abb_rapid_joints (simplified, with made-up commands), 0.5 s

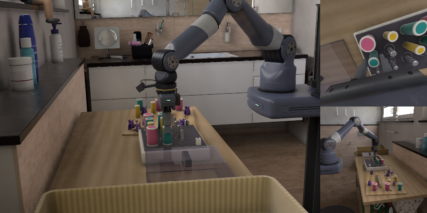R joints -31 62 57 0 61 32, 564 305 890, 0 0 -100, 0 -100 0, 38. Torso joints 555. Base. Camera 703 1532 1256, -9 -97 -23, -99 10 -3
MoveAbsJ [-31.2,62.4,56.9,-0.4,60.7,31.6], v10, fine, tool0;
g_MoveTo 38.1;
Set_torso [554.5];
Set_base [0.0,0.0,0.0];

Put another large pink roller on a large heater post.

MoveAbsJ [-31.1,61.8,57.0,-0.3,61.1,31.4], v10, fine, tool0;
Set_base [-0.1,0.1,0.0];
